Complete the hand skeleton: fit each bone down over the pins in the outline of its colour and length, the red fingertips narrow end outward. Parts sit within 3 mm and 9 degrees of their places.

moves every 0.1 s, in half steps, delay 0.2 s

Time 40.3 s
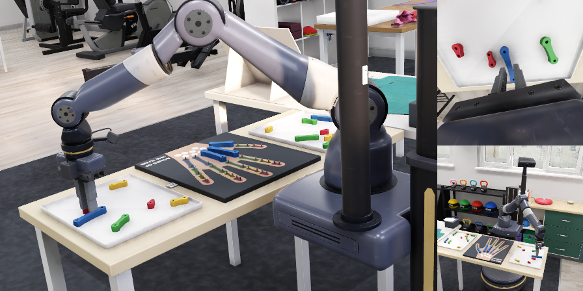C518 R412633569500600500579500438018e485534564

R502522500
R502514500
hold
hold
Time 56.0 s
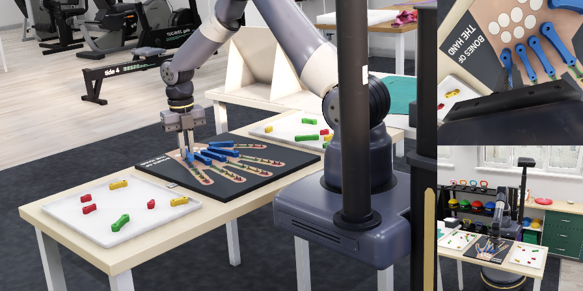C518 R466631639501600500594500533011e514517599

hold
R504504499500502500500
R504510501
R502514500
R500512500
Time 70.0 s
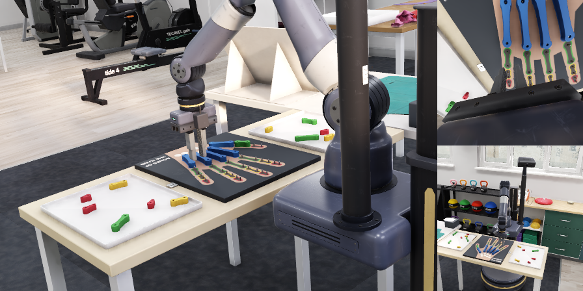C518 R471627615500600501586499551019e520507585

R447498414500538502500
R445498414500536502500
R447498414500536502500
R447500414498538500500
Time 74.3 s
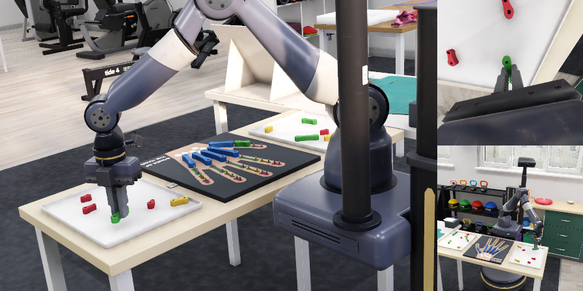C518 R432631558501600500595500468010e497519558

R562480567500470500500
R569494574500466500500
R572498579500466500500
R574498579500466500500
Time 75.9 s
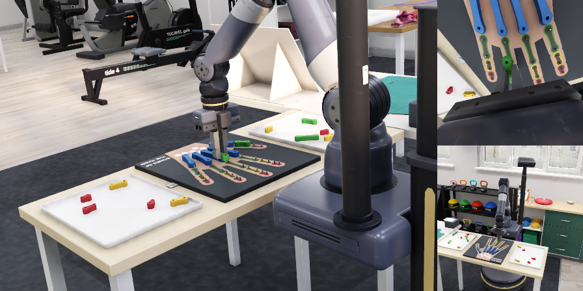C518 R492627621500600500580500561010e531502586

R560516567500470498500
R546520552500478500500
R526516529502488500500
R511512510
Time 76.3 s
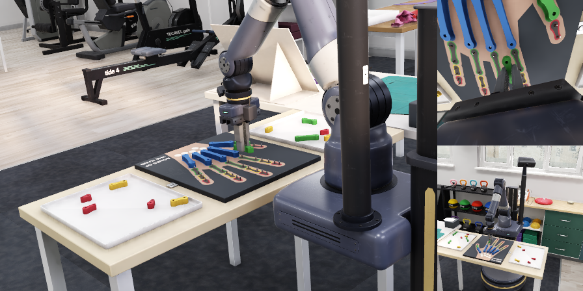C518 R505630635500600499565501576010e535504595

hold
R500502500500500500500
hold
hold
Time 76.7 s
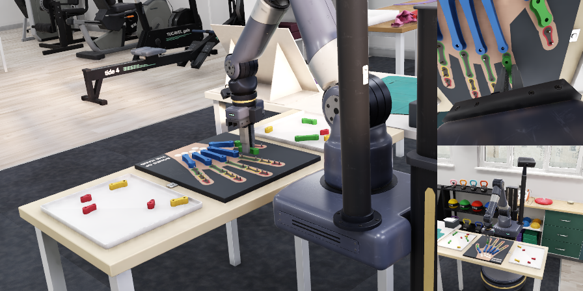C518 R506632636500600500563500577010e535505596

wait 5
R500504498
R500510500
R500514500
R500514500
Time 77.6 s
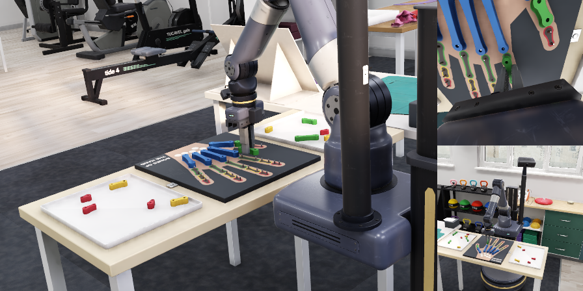C518 R506633636500600500563500577010e534505597

R500514500
R502512500
R502508500
hold
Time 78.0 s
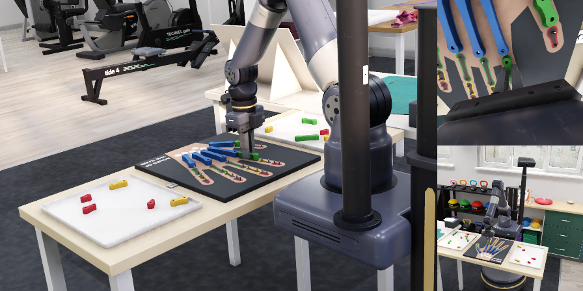C518 R506636636500600500563500577010e533507599

hold
R500502500500500500510
R500500500500500500507
hold
hold
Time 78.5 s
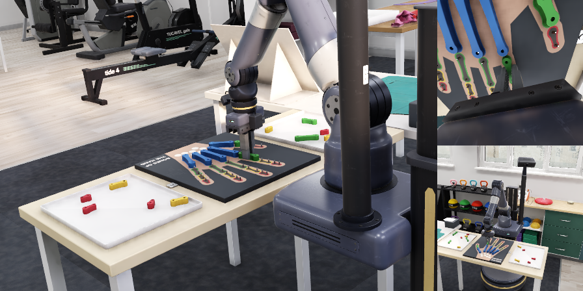C518 R506636636500600500563500577015e533507599

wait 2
R502488498
R502478498
R506470501
R513466508500500500503
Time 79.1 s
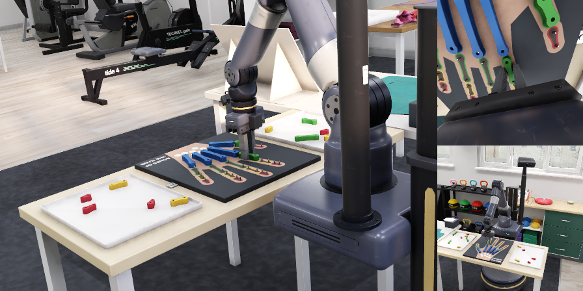C518 R506634636500600500563500577017e534506598

R537466522500502500500
R563474537500504500500
R583486548500506500500
R592496556500506500500
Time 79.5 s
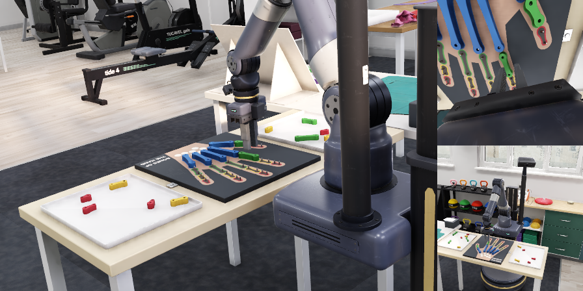C518 R512628640500600500564500577020e540503596

R594500556500506500500
R596500557500508500500
R596500557500508498500
R594500556500506498500
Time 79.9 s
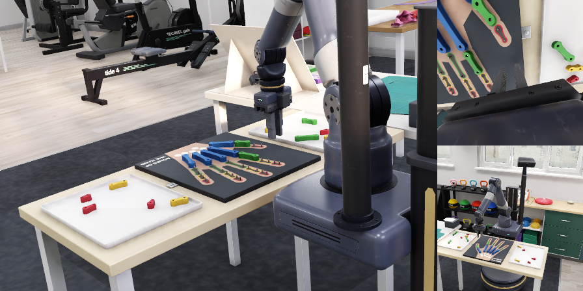C518 R531627651499600499568501574020e549504601

R594500554500506498500
R596500555500506498500
R594500556502506498500
R592500556502506500500
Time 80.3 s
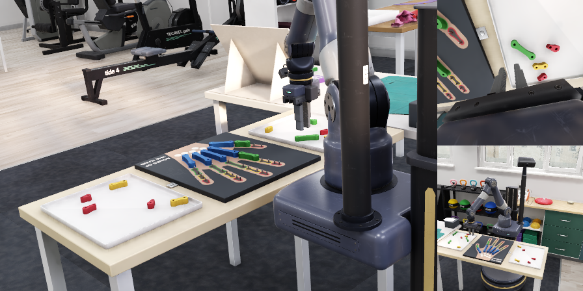C518 R552627663500600499571501570020e558506608

R592500554500506500500
R592500554500508498500
R592506554500508498500
R590512554500506498500
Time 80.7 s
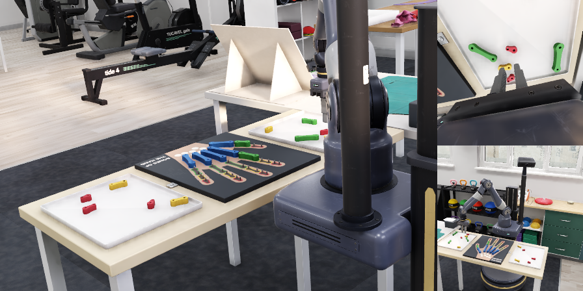C518 R572627675499600499575501567020e568512615

R576520545500504500500
R557524534502504500500
R534520518
R513514506
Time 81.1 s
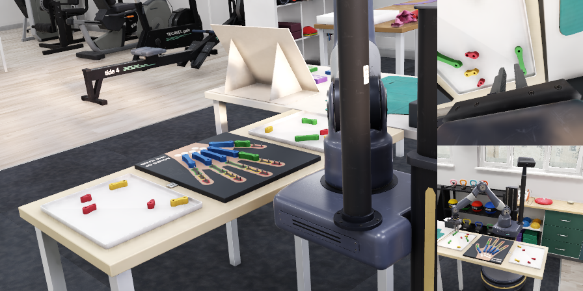C518 R590630685499600499577501563020e576520623

R500506500
hold
hold
hold
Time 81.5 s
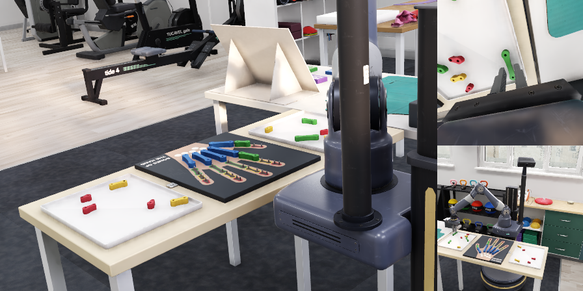C518 R593633687500600500578500563020e577521624

R500500500
R500502500
R500510498
R498518498
R498524498
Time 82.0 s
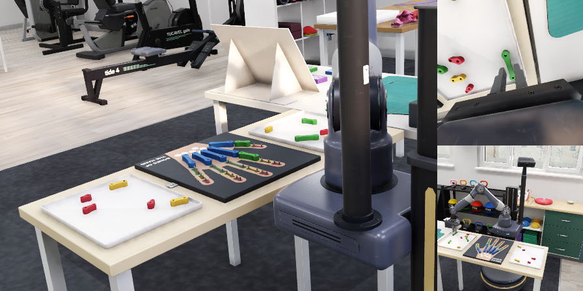C518 R593634687500600500578500563020e577522624

R500522500
R500514498
R500504498
hold
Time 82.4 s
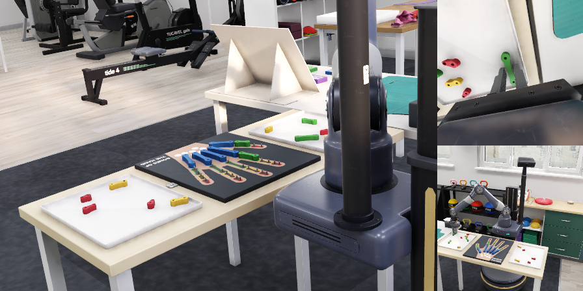C518 R593638687500600500578500563020e578524626

R500498500500500500480
hold
hold
hold
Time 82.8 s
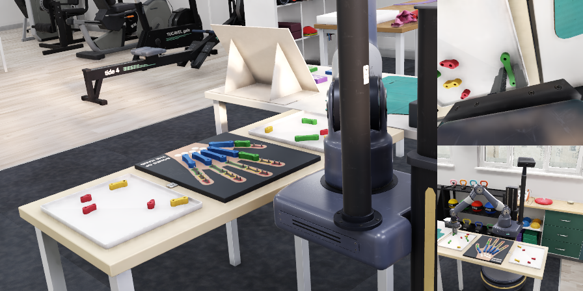C518 R593639687500600500578500563011e578524626

hold
hold
R500486498
R498472498
R497460495
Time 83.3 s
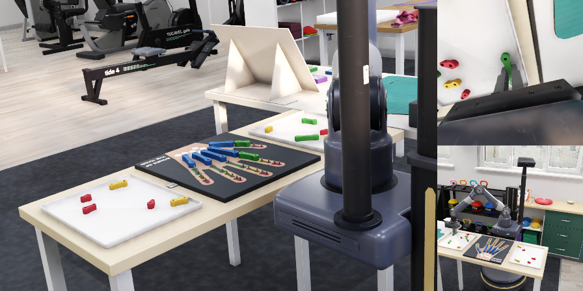C518 R593638687500600500578500563010e578523626

R487456492
R464458476
R440466461
R421480448
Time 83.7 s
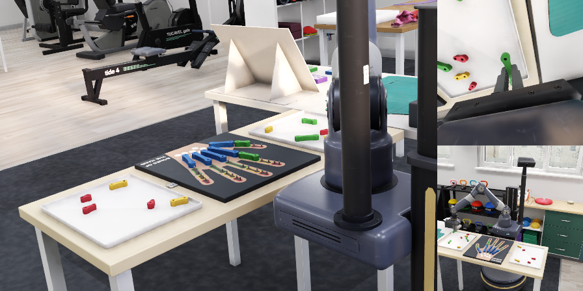C518 R589629685500600500578500563010e575518621

R411492440
R409498440500498500500
R409500440
R409500440
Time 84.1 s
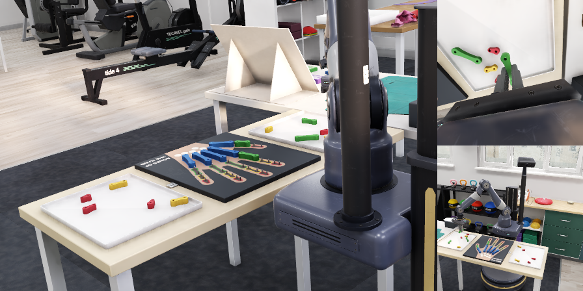C518 R571627673500600500578500563010e566510613

R409498440
R409498440
R409500440498498502500
R409500440
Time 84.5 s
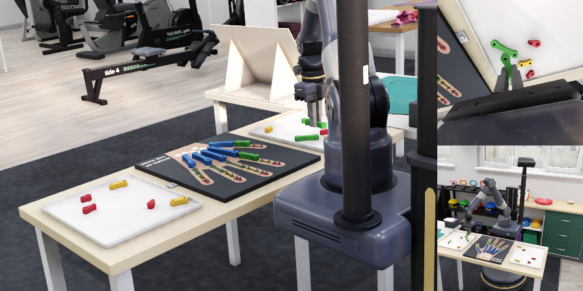C518 R551627661501600500577499563010e556505605

R411498440
R409498438500498500500
R407500440
R408500442
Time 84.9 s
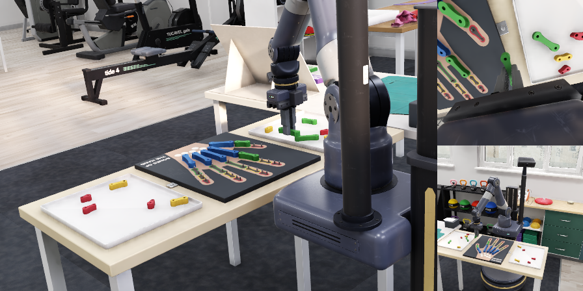C518 R531627648501600500576499564010e548502598

R411500440
R411504440500498502500
R410508442
R423516451
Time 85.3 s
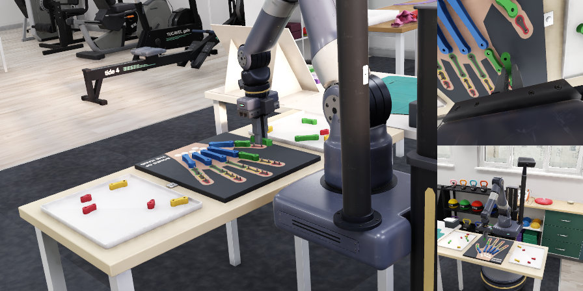C518 R511627635501600500576499565010e539502593

R440520461
R467518478
R489512492
hold
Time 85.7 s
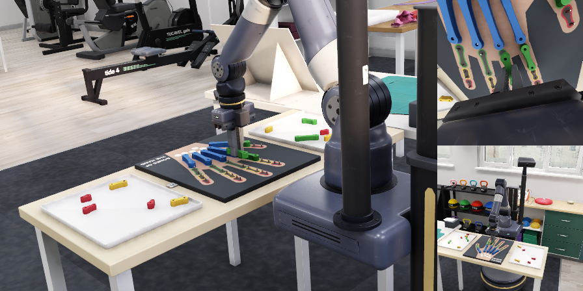C518 R498631627501600500576499565010e531504591

hold
hold
R500504500
R500510500
R502514500
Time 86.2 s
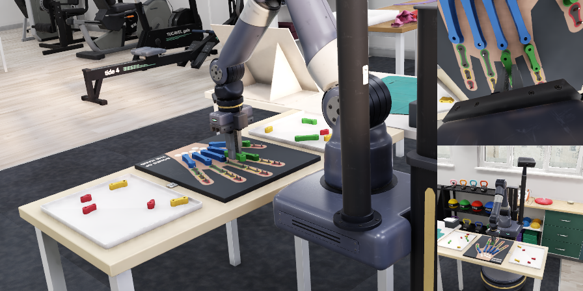C518 R497632627500600500576500565010e530504592

R502514500
R502514500
R502512500
R502508500
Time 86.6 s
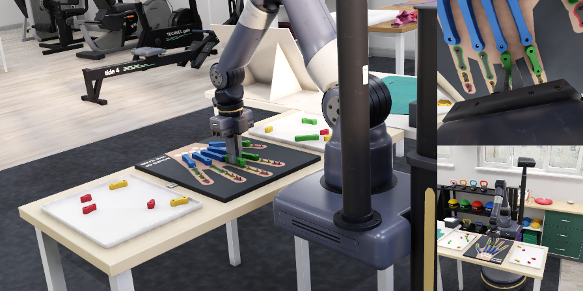C518 R497635627501600500576500565010e528506594

hold
hold
R500500498500500500510
R500500498500500500507
hold
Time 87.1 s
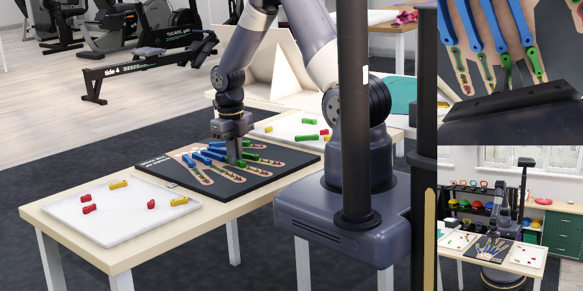C518 R497636627500600500576500565010e528506594

hold
R502498500
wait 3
R502490500
R502478500
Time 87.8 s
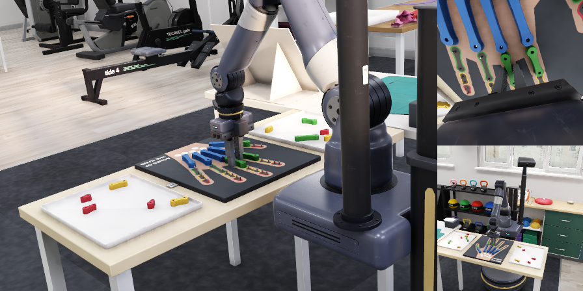C518 R497636627500600500576500565017e528506594

R504468503
R511464508500496500503
R530466525500488500500
R550472541500478500500
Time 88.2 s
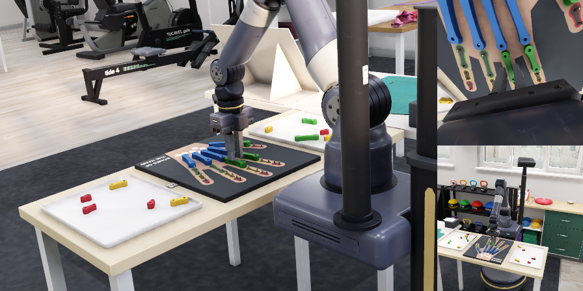C518 R498630628500600500575500566020e532504591

R564486553500472500500
R571496559500470500500
R575500563500470500500
R575500563500468500500
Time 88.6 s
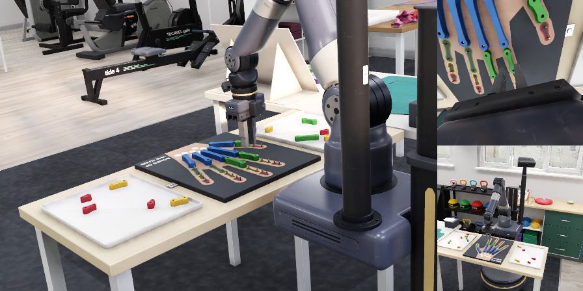C518 R511627638500600500561500579020e539502594

R575500561500468498500
R575498561502468498500
R575498563502468500500
R575500561500468500500
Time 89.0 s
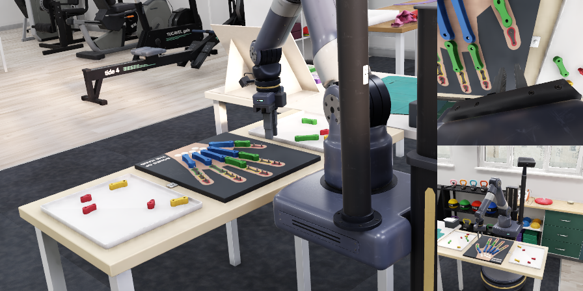C518 R527627652500600499540500591020e546504601

R575506561500468498500
R573512561502470498500
R560520551500474500500
R546524538500480500500
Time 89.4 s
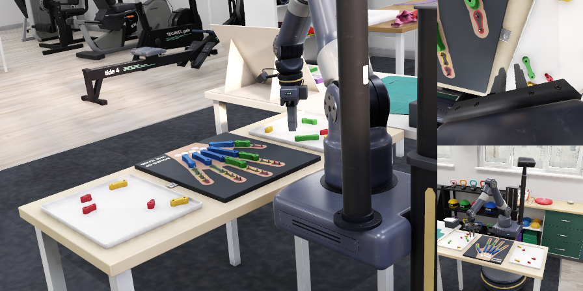C518 R543628665500600499518501598020e553508609

R527522521502488498500
R511514508
R502508500
R500502500500500500500
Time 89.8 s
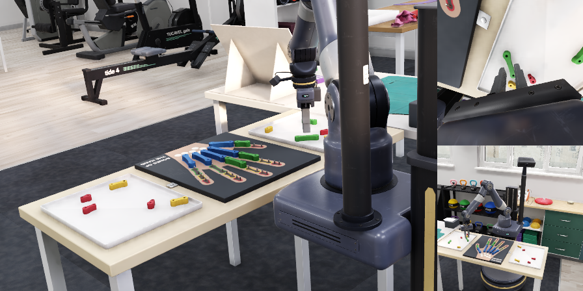C518 R550633670500600500508500600020e555511615

hold
hold
R500510498
R500522498
R500526498
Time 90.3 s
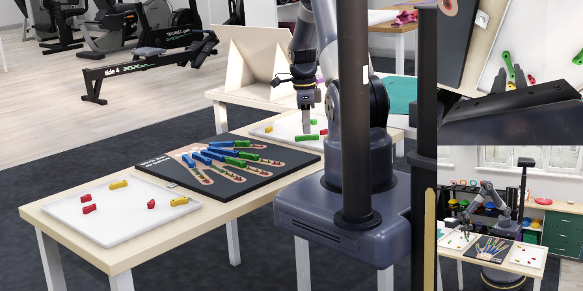C518 R550633670500600500508500600020e555512615

R500522498
R500512498
hold
R500498500
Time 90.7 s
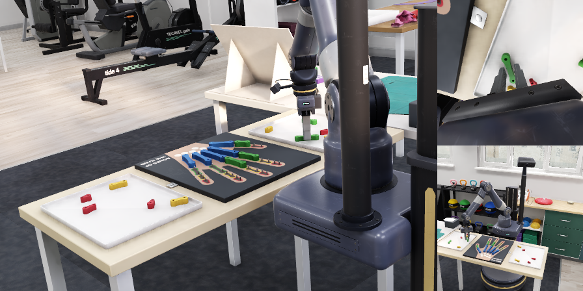C518 R550638670500600499508501600020e555514618

R500500500500500500480
hold
hold
hold
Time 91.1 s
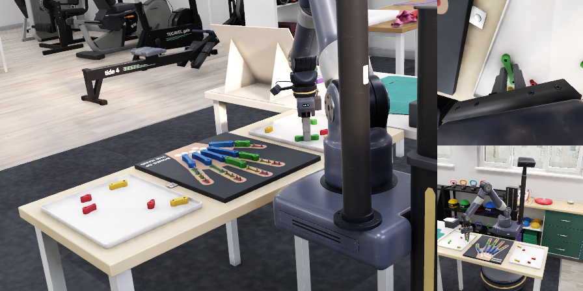C518 R550639670500600499508501600011e555514618

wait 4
R500486500
R500472498
R497460495
R488456490500504500500
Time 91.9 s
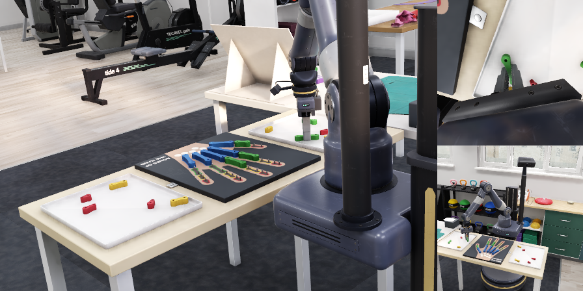C518 R550637670500600500508500600010e555513617

R466458472500516500500
R441466454500526500500
R421480438500532500500
R414494433500536500500
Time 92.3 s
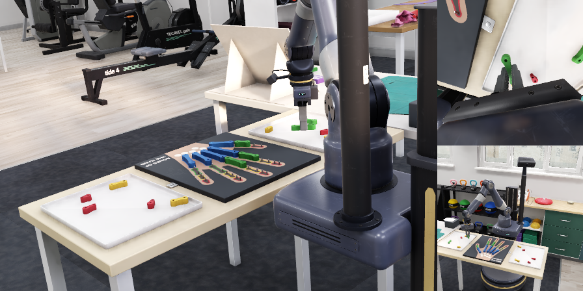C518 R545628666500600500516500599010e552507608

R410500430500540502500
R410500430500540502500
R410500430498538502500
R410498430500538502500
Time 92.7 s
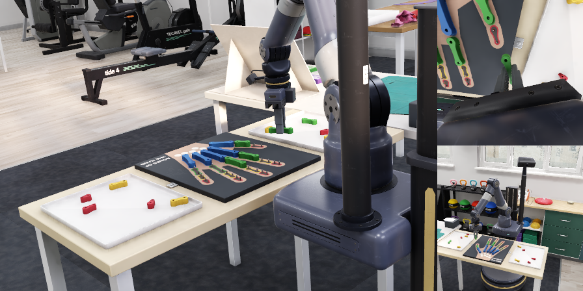C518 R526627652501600500542499591010e544504600

R410500430500540502500
R410500430500540502500
R410504430498538500500
R412508431498538500500
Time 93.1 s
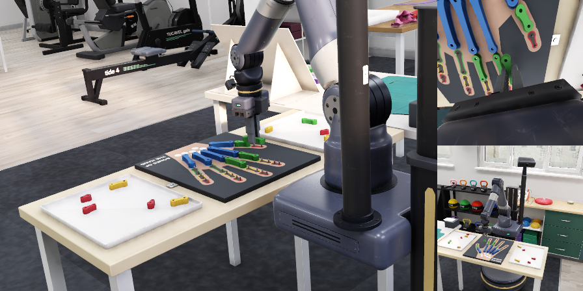C518 R506627638501600500567499575010e535503593

R424516443500532502500
R442520456500524502500
R469518477500514502500
R489512492500506502500
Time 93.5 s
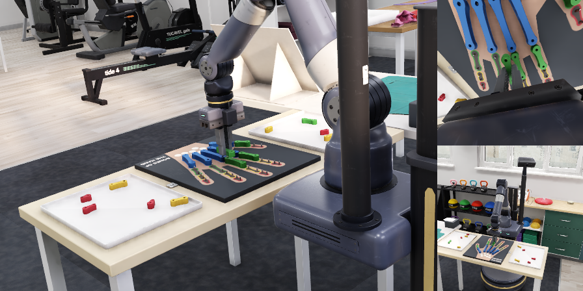C518 R488629625501600500583499555010e526505589

R498506500
hold
hold
hold
